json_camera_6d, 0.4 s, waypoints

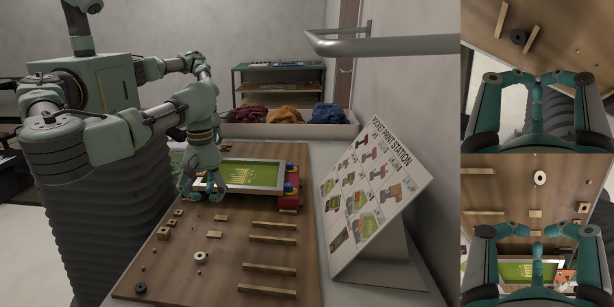R -59 109 723, 6 92 39, -75 -22 63, 26, tips 0 -21 132, 18 11 132, -18 11 132. L -77 -40 1290, 6 92 39, 76 21 -62, 12, tips 0 15 132, 12 -6 132, -12 -6 132. Base. Camera 521, -6 -92 -39
{"right": {"position": [-0.059, 0.109, 0.723], "rotation": [-0.663, 0.328, -0.673, -0.746, -0.216, 0.630], "gripper": 0.026, "thumb": [0.000, -0.021, 0.132], "index": [0.018, 0.011, 0.132], "middle": [-0.018, 0.011, 0.132]}, "left": {"position": [-0.077, -0.040, 1.290], "rotation": [0.651, -0.332, 0.682, 0.756, 0.212, -0.619], "gripper": 0.012, "thumb": [0.000, 0.015, 0.132], "index": [0.012, -0.006, 0.132], "middle": [-0.012, -0.006, 0.132]}, "base": [0.000, 0.000, 0.000]}

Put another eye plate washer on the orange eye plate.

{"right": {"position": [-0.058, 0.110, 0.722], "rotation": [-0.663, 0.328, -0.673, -0.746, -0.216, 0.630], "gripper": 0.027, "thumb": [0.000, -0.021, 0.132], "index": [0.018, 0.011, 0.132], "middle": [-0.018, 0.011, 0.132]}, "left": {"position": [-0.077, -0.037, 1.160], "rotation": [0.139, -0.397, 0.907, 0.989, 0.003, -0.150], "gripper": 0.000, "thumb": [0.000, 0.012, 0.130], "index": [0.007, -0.004, 0.129], "middle": [-0.007, -0.004, 0.129]}, "base": [0.000, 0.000, 0.000]}
